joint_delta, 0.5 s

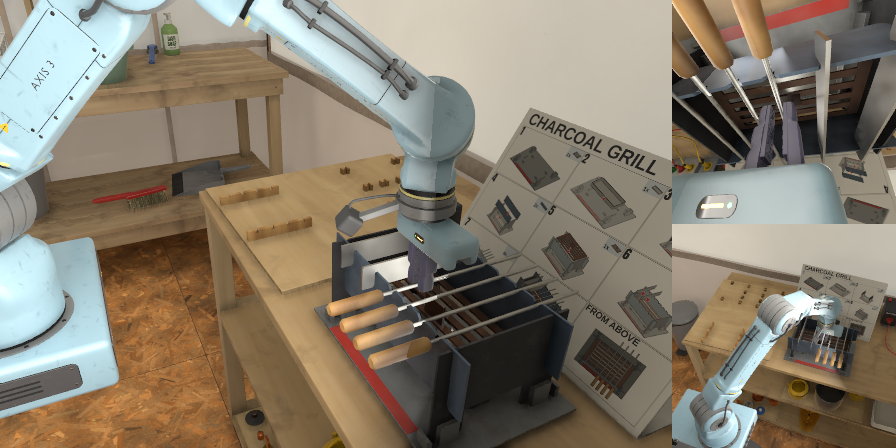R joints 36 39 9 89 -24 63 -42, 544 -287 144, -1 0 -100, 0 100 0, 11. Torso joints 425. Base. Camera 209 -739 510, 39 79 -47, 90 -44 1

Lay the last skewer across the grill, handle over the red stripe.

R527403503501486616425561 B500500500
